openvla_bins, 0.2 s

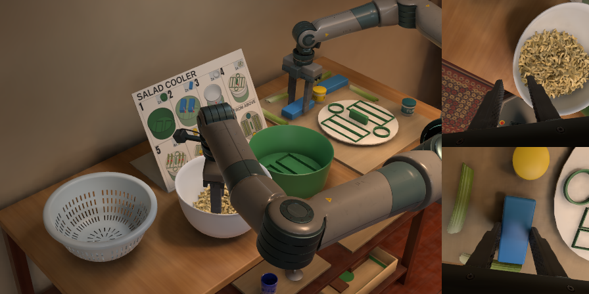R 261 -142 2119, -1 81 58, 71 42 -57, 49. L -8 126 1498, 0 70 72, 12 -71 69, 42. Base. Camera 1172, 2 -81 -59

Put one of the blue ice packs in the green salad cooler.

126 110 106 128 121 122 78 128 128 128 128 128 128 84 128 128 128
